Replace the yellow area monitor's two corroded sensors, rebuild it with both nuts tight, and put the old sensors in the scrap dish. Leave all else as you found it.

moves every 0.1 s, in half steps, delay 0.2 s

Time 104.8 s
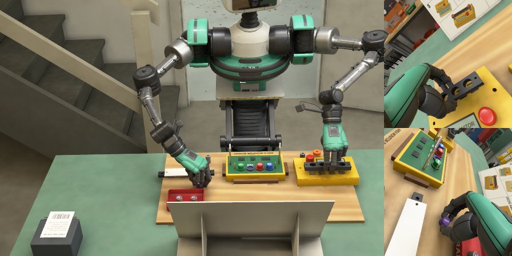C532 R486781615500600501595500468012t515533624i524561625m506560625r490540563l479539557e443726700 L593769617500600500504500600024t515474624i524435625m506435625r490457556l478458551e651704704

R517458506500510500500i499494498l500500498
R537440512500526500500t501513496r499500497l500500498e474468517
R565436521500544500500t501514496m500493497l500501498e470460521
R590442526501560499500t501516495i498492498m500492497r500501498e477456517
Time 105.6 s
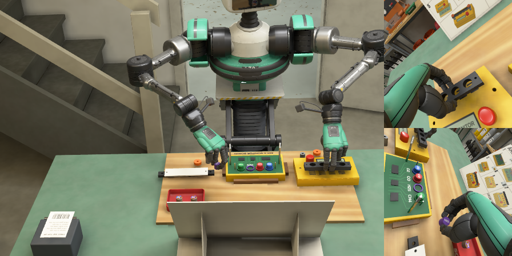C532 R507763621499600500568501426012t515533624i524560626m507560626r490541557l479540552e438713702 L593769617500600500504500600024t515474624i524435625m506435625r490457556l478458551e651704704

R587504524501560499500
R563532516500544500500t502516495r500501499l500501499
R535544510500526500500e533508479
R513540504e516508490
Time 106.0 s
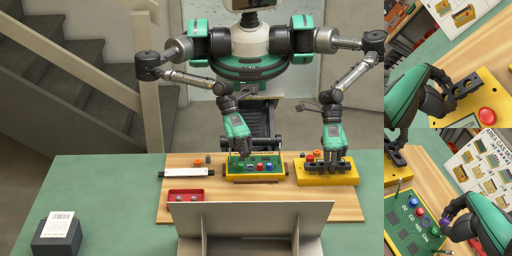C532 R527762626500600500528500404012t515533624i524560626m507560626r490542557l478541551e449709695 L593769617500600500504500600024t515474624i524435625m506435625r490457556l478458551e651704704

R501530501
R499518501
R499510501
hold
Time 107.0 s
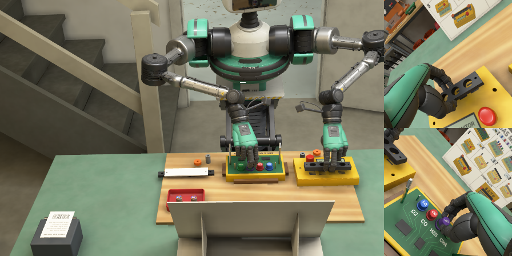C532 R530770627500600500520500402012t515533624i524560626m507560626r490542556l478542551e451712693 L593769617500600500504500600024t515474624i524435625m506435625r490457556l478458551e651704704

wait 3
R500502503500502500500
R500506506
R499506504
R499504501
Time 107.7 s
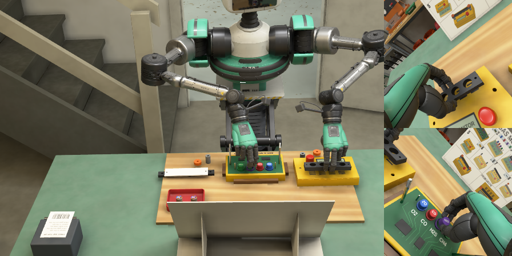C532 R529770627500600500520500402012t515533624i524560626m507560626r490542556l478542551e451712694 L593769617500600500504500600024t515474624i524435625m506435625r490457556l478458551e651704704

R499504499
R499504499
R499504499
R499504499
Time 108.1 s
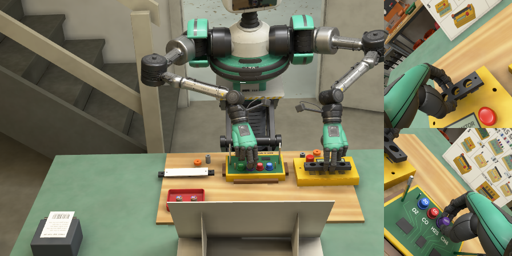C532 R529771627500600500520500402012t515533624i524560626m507560626r490542556l478542551e451712694 L593769617500600500504500600024t515474624i524435625m506435625r490457556l478458551e651704704

R500504500
R501506501
R500508503
R499508501
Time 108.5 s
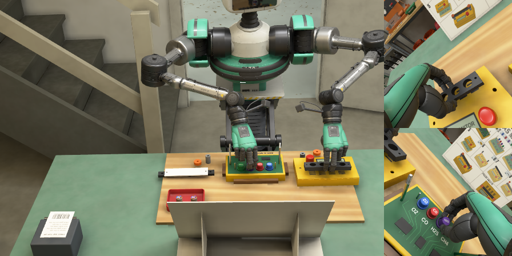C532 R529772627500600500520500402012t515533624i524561626m507560626r490542556l478542551e451713693 L593769617500600500504500600024t515474624i524435625m506435625r490457556l478458551e651704704

R499504501
hold
hold
hold
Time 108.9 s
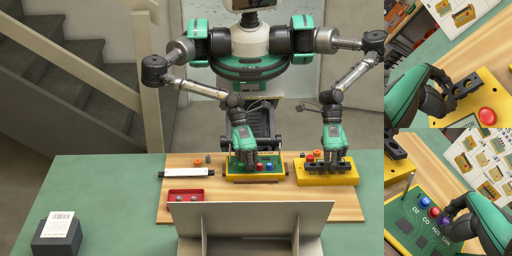C532 R529773627500600499520500402012t516533624i524561626m507560626r490542556l478542551e451713693 L593769617500600500504500600024t515474624i524435625m506435625r490457556l478458551e651704704

R500500500501500499500
R499498499
hold
R497500500
R497500503
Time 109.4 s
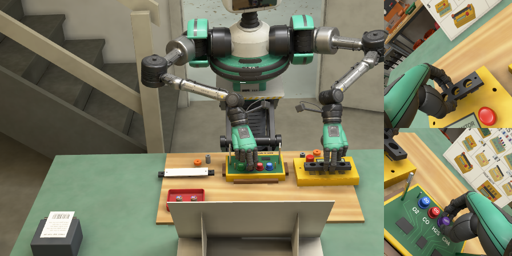C532 R529773627500600500520500402012t516533624i524561626m507560626r490542556l478542551e451713694 L593769617500600500504500600024t515474624i524435625m506435625r490457556l478458551e651704704

R499500504
R500500506
R501500504
R503500503
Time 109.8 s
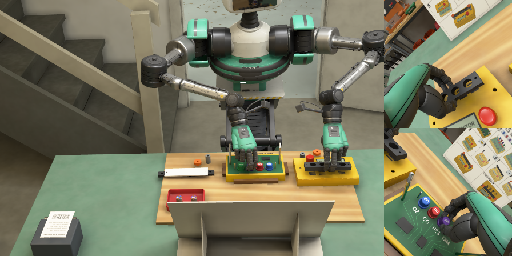C532 R529773627500600500520500402012t516534624i524561626m507560626r490542556l478542551e450713694 L593769617500600500504500600024t515474624i524435625m506435625r490457556l478458551e651704704

R504500501
R503500500
R501500499
R499500499
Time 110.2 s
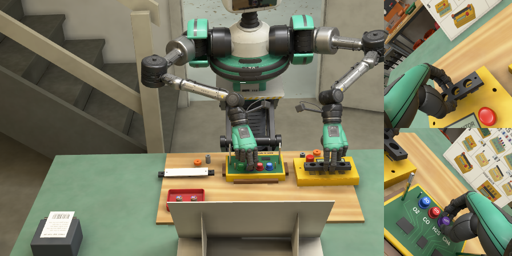C532 R529773627500600500520500402012t516534624i524561626m507560626r490542556l478542551e451713693 L593769617500600500504500600024t515474624i524435625m506435625r490457556l478458551e651704704

hold
R499502501t500515495r500501500
hold
hold
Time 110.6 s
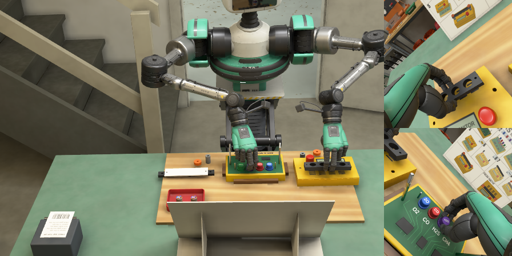C532 R529773627500600500520500402012t516534624i524561626m507560626r490543556l478542551e451713694 L593769617500600500504500600024t515474624i524435625m506435625r490457556l478458551e651704704

Rt500511497i499494498m499494498
R499500501t500503499i500498499m500498499
Rt500499500i500501500m500501500
R499498501i500502500m500502500
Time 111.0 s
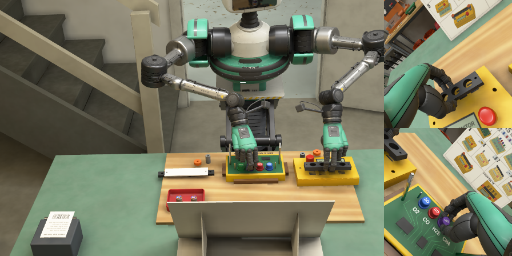C532 R529773627500600500520500402013t515533625i524561626m506560626r490543556l478542551e451713694 L593769617500600500504500600024t515474624i524435625m506435625r490457556l478458551e651704704

Rt500499500i500502500m500502500
R500494500t500498500i500502500m500503500
R500480500t500494500i499506500m500507500r500499502l500499501
R500462500t500489500i499510500m500511500r500498503l500499503 L499496501
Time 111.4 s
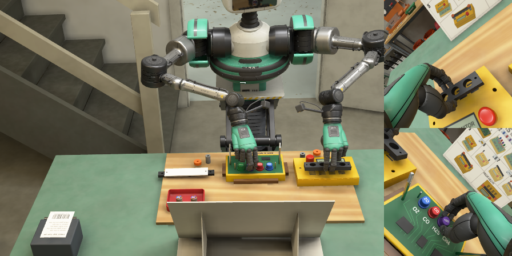C532 R529773627500600500520500402017t515531625i524564626m506563626r490543556l478542551e450713694 L593769617500600500504500600024t515474624i524435625m506435625r490457556l478458551e651704704

R494442503t500486500i500514500m500514500r500498507l501498506e496470504 L494478503
R484426504500502500500t500485500i500515500m500515500r500500504e491462508 L482460504
R458418505500506500500r500500503l500500502e471464522 L453444509
R428424509500510500500r500500502l500500502e452474536 L421438513
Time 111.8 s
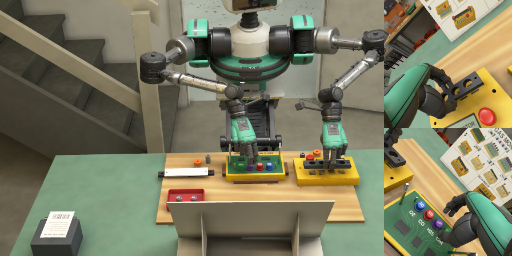C532 R528761627500600500519500402047t515516625i524579626m506579626r490541562l478539556e449708695 L592765617500600500504500600024t515474624i524435625m506435625r490457556l478458551e651703704

R401452510500512500500i500501500e441484546 L395446519501502499500
R387482510501514501500r500500502 L381460521
R384504510501516501500r500500502l501500502 L375466521e428468455
R388520511501514501500 L375472521e421472457
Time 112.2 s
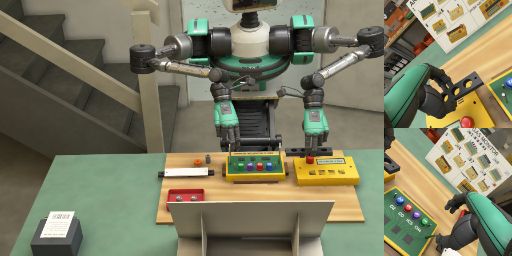C532 R508751629500600500510500401058t515511625i523584626m506584626r490541564l478539558e437704705 L571754621500600500505500600024t515474624i524435625m506435625r490457556l478458551e641697696

R394534512500514500500r500499501 L378474521e418474462
R401546510500514500500 L384484521e416484465
R416560509501512501500 L401508516499502501500e428496472
R433570506501508501500 L426540513e439510475
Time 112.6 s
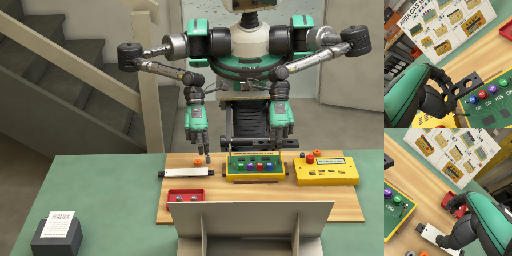C532 R486757632500600500500500400058t515511625i523583626m506584626r490540566l479539559e425709717 L545749625501600500505499600024t515474624i524435625m506435625r490457556l478458551e623691688

R459570504500506500500 L462562507e468522481
R479562501 L490568501e483526488
R491550503 L503558500
R496532501 L503538500
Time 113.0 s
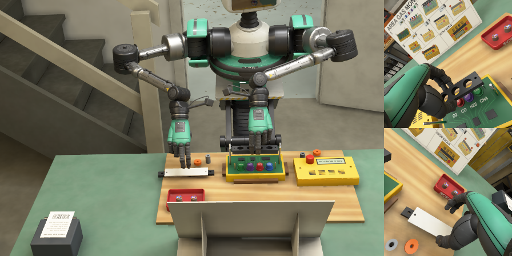C532 R475772633500600500495500400058t515511625i523583626m506584626r490540566l479539559e422713723 L535761627500600500505500600024t515474624i524435625m506435625r490457556l478458551e614695684

R499512499 L500516500
hold
R501500501
hold
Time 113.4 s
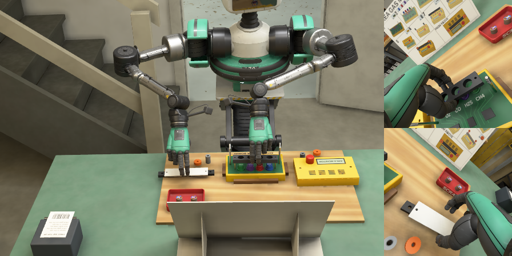C532 R475776633500600500495500400058t515511625i523583626m506584626r490540566l479539559e422715723 L535766627500600500506500600024t515474624i524435625m506435625r490457556l478458551e614697683

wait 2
R500502500i500501500m500499500 L500500500
R500506500t500505499i500499499m500497499 L500504500497498497500
R500508500t500502500 L500508500
R500510500t500502500i500499500 L500506500
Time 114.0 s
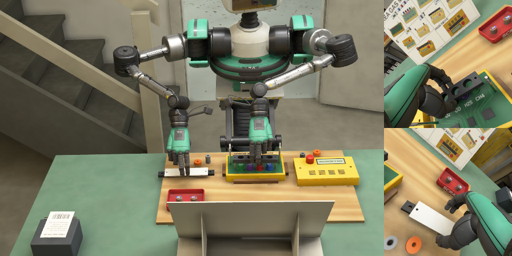C532 R475777633500600500495500400058t515511625i523584626m506584626r490540566l479539559e422715723 L535766627500600500506500600024t515474624i524435625m506435625r490457556l478458551e614697683

R500510500t500508499i500496500m500495499r500500498l500500499 L500504500
R500510500t500502500i500499500m500499500r500500501l500499500 L500504500
R501512501t500498500i500499500r500500501
R501512501m500502501l500500501 L501502499
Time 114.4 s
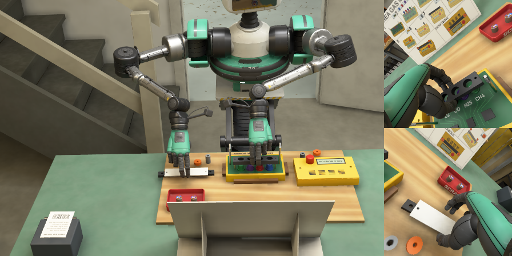C532 R475779633500600500495500400047t515517624i523581625m506579624r490540565l479539559e422716722 L535768627501600499505501600024t515474624i524435625m506435625r490457556l478458551e613698682

R500508500
L501502501
hold
L499504501
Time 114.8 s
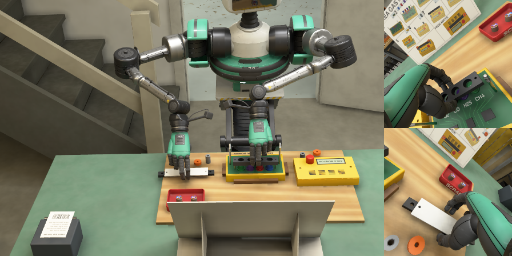C532 R475781633500600500495500400052t515513624i523581625m506580625r490540566l479539560e422717722 L535768626501600499505501600024t515474624i524435625m506435625r490457556l478458551e614698682

hold
L499502501
L500502500t501487497m500507497
hold
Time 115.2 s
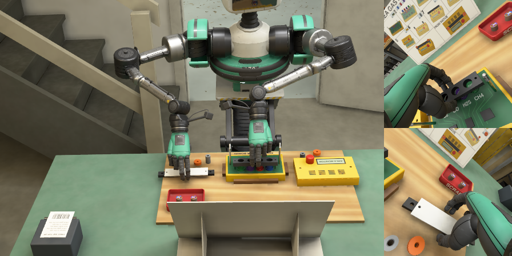C532 R475781633500600500495500400052t515513624i523581625m506580625r490540566l479539560e422717722 L535769627501600499505501600024t515474624i524435625m506435625r490457556l478458551e613699682

L501500499
L501500499
L501502501
hold
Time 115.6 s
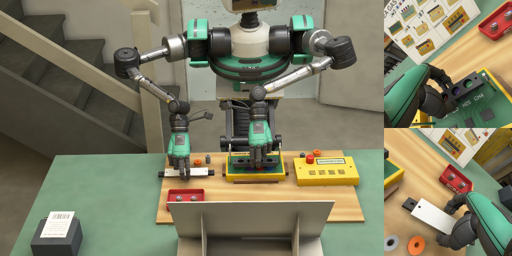C532 R475781633500600500495500400052t515513624i523581625m506580625r490540566l479539560e422717722 L535769626501600499505501600025t515475624i524435625m506435624r490457556l478458551e613699682

hold
L500502500
L500504500
L500506500
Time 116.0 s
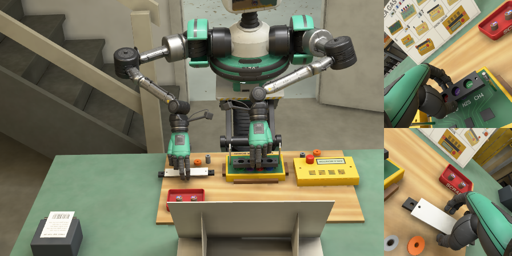C532 R475781633500600500495500400052t515513624i523581625m506580625r490540566l479539560e422717722 L535770626501600499505501600028t515477625i524434625m506434625r490457556l478458551e613699682

L500506500
L499508501
L499508501
L500510500
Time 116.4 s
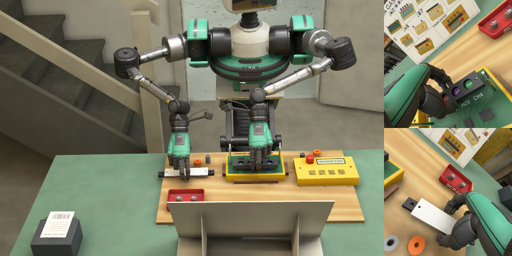C532 R475781633500600500495500400052t515513624i523581625m506580625r490540566l479539560e422717722 L535771626501600499505501600029t515477625i524434625m506434625r490457556l478458551e613700682

hold
L501502501t501482496m500507498
hold
hold
